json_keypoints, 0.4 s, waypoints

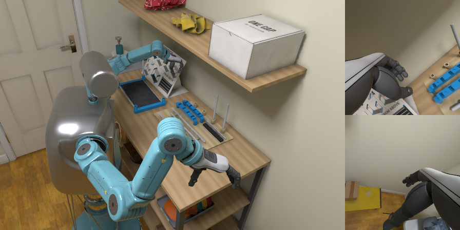R 439 -514 512, 9 -1 -100, 98 -17 9, 96, tips 15 -12 123, 21 106 124, 4 106 125. L 513 496 294, 12 5 -99, -91 -39 -13, 26, tips 15 -27 124, 24 -67 125, 7 -68 125. Base. Camera 234 -960 1122, 14 77 -62, 99 -15 4
{"right": {"points": [428.2, -512.7, 631.7, 381.6, -504.5, 507.1, 495.5, -524.0, 517.2], "thumb": [15.0, -12.0, 123.1], "index": [21.2, 105.6, 124.3], "middle": [4.0, 106.3, 125.3]}, "left": {"points": [498.3, 489.5, 413.1, 491.8, 487.1, 291.1, 533.7, 504.8, 297.2], "thumb": [15.2, -26.6, 124.5], "index": [23.5, -67.4, 125.3], "middle": [6.7, -67.7, 124.8]}, "base": [0.0, 0.0, 0.000]}

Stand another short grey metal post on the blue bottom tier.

{"right": {"points": [428.0, -513.1, 631.7, 381.5, -504.8, 507.1, 495.4, -524.3, 517.2]}, "left": {"points": [626.2, 383.9, 403.3, 620.2, 381.3, 281.3, 662.1, 399.0, 287.5], "thumb": [15.3, -27.1, 123.9], "index": [23.7, -66.7, 125.4], "middle": [6.7, -67.2, 124.8]}, "base": [-0.3, 0.0, 0.000]}
